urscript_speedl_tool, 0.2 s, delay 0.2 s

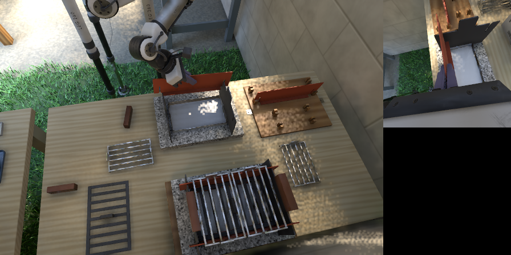R 21 654 498, 64 77 11, 19 -3 -98, 3. Base. Camera 824, 3 90 43, 100 -3 0

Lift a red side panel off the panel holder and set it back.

speedl(in_tool([0.037, -0.020, 0.013, -0.01, 0.02, 0.00]), a=5)
rq_move(255)
set_base([0.000, 0.000, 0.00])
